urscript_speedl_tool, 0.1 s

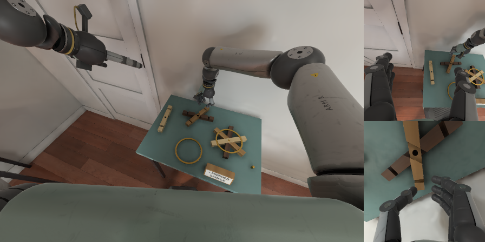R 145 567 527, 5 100 6, -68 -2 73, 30, tips 0 -24 145, 23 23 146, 0 23 147, -23 23 147. L -220 233 416, 30 68 67, 93 -4 -37, 126, tips 0 76 145, 23 -74 147, 0 -74 147, -23 -74 147. Base. Camera 637, 0 82 57, 100 0 0

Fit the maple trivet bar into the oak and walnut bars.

speedl(in_tool([-0.029, -0.128, -0.027, 0.05, -0.24, -0.88]), a=5) # right
rq_move(194) # right
set_thumb([0.000, 0.000, 0.000]) # right
set_index([0.000, 0.000, 0.000]) # right
set_middle([0.000, 0.000, 0.000]) # right
set_ring([0.000, 0.000, 0.000]) # right
speedl(in_tool([-0.081, 0.024, 0.081, 0.06, -0.27, -0.08]), a=5) # left
rq_move(0) # left
set_thumb([0.000, -0.030, 0.000]) # left
set_index([0.000, 0.030, 0.000]) # left
set_middle([0.000, 0.030, 0.000]) # left
set_ring([0.000, 0.030, 0.000]) # left
set_base([0.000, 0.000, 0.00])
